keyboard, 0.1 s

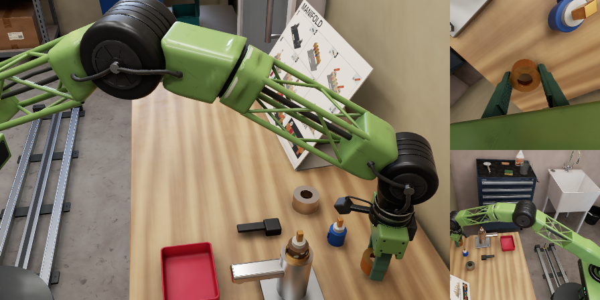R 286 709 534, 0 100 -1, 16 1 99, 48. Camera 1616, 0 63 78, 100 0 0

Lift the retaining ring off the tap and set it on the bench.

> f5 x10
